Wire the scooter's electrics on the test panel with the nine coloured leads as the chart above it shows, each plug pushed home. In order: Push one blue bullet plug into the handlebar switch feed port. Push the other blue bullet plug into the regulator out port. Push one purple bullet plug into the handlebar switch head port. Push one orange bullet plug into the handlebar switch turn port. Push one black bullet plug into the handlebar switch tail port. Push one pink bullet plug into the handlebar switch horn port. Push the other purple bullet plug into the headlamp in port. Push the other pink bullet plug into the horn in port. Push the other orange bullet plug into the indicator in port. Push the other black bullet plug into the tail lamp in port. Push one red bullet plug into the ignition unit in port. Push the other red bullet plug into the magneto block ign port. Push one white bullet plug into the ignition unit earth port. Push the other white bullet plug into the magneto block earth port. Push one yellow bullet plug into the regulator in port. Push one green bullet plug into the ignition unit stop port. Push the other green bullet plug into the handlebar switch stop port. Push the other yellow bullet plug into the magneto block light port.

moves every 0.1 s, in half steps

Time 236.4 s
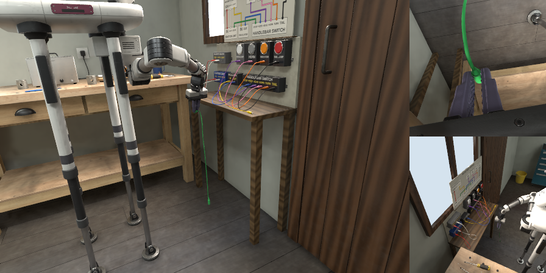C519 R483581587487597522415500448010e459499493

R500464500e500464500
R500464500e500464500
R500466500e502466499
R500464500e502462499
R500460500e500458500
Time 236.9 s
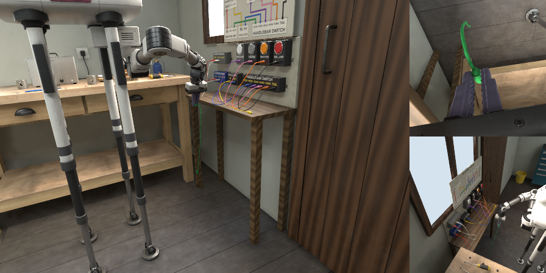C519 R483572587487597522415500448010e459490493

R500460500e499458498
R500464500e500460500
R500470500e503464500
R500478500e503472500
R500486500e502482499
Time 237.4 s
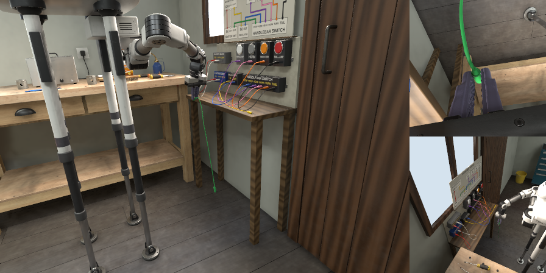C519 R483564587487597522415500448010e459481493

hold
hold
R500498500
hold
hold
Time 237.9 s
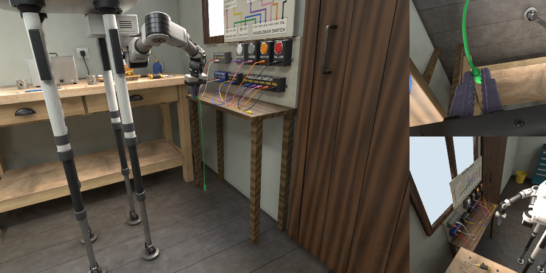C519 R483563587487597522415500448010e459480493

hold
hold
hold
R500498500
R500488500e500490500
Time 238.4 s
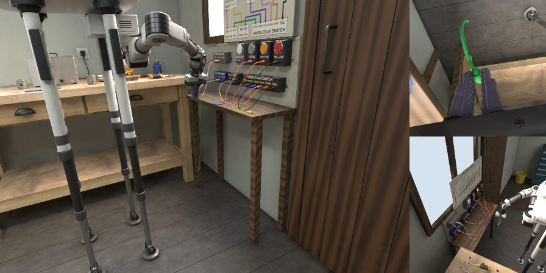C519 R483563587487597522415500448010e459480493

R500472500e500472500
R500458500e500458500
R500450500e497454500
R500452500e497458500
R500462500e500462500
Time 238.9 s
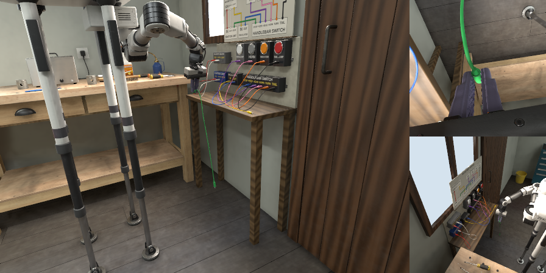C519 R483553587487597522415501448010e459470493

R500480500e503472500
Re504490499
hold
hold
hold
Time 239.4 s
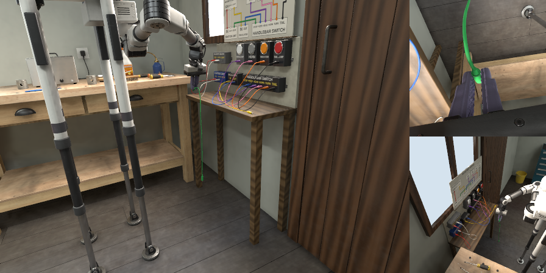C519 R483550587487597522415500448010e460467493

hold
hold
hold
R500478500
R500454500
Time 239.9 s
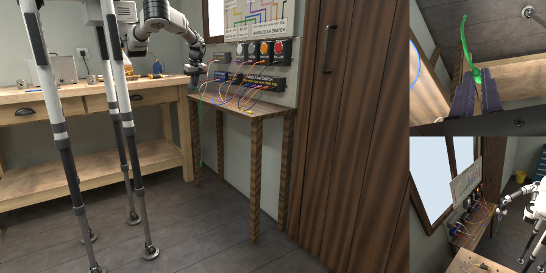C519 R483549587487597523415500448010e459467493

R500430500e477466500
R498418501e477484493
R498410501e482502489
R499408498
R502408499
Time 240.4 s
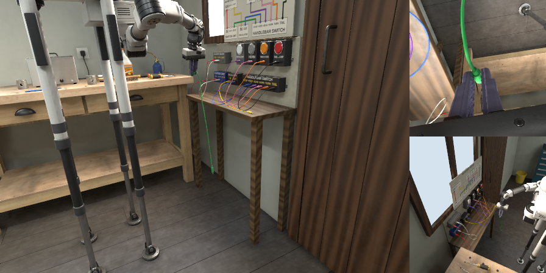C519 R483529587487597522415501448010e454463492

R500408500
R498408501e500498500
R500410500e506502501
R500412500e506492505
R500418500e512494506
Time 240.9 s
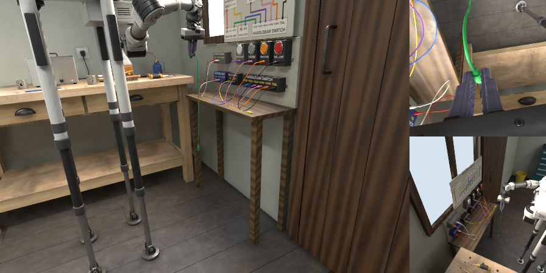C519 R483506587487597522415501448010e453461492

R500434500e519508505
R500454500e516508505
R500476500e510504503
Re503500500
hold
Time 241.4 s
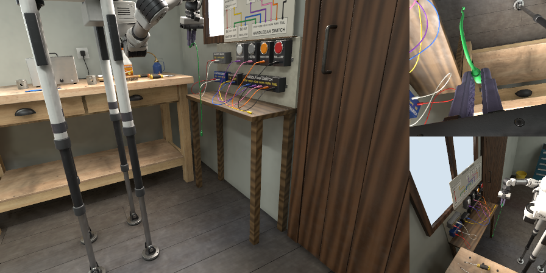C519 R483495587487597522415501448010e456462494

hold
hold
hold
hold
hold
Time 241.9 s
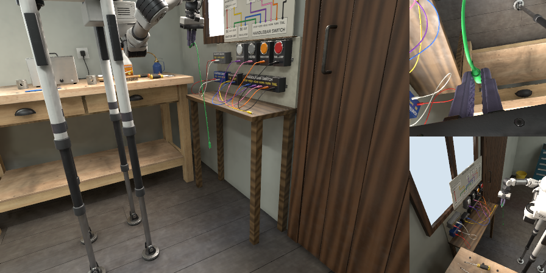C519 R483495587487597522415500448010e456462493

hold
hold
hold
hold
hold
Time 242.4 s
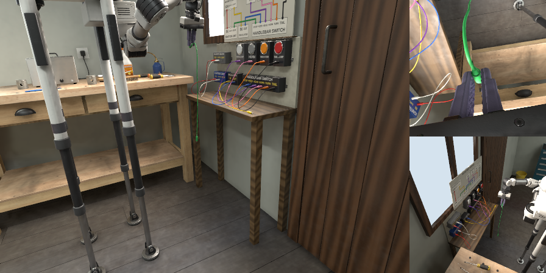C519 R483495587487597522415500448010e456462493

hold
hold
hold
hold
hold
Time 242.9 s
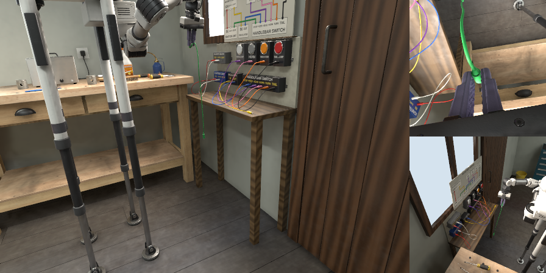C519 R483495587487597522415500448010e456462494

hold
hold
hold
hold
hold
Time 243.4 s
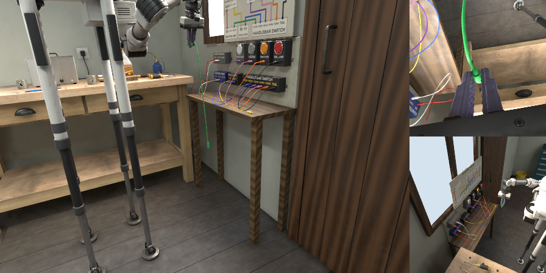C519 R483495587487597522415500448010e456462493

hold
hold
hold
hold
hold
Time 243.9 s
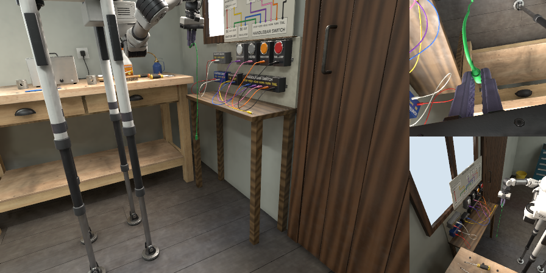C519 R483495587487597522415500448010e456462494

hold
hold
hold
hold
hold
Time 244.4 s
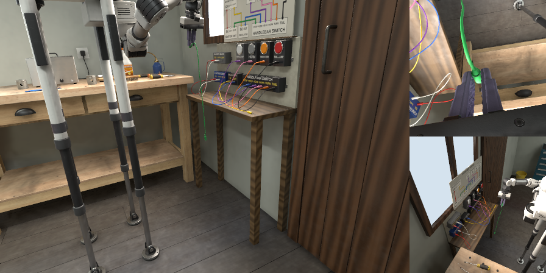C519 R483495587487597522415500448010e456462494

hold
hold
hold
hold
hold
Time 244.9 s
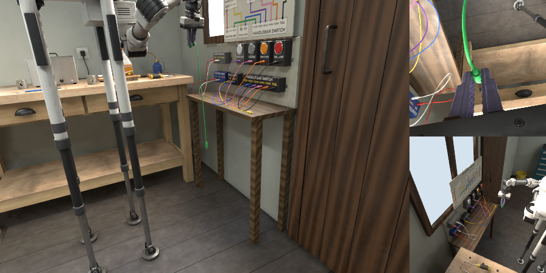C519 R483495587487597522415500448010e456462493

hold
hold
hold
hold
hold
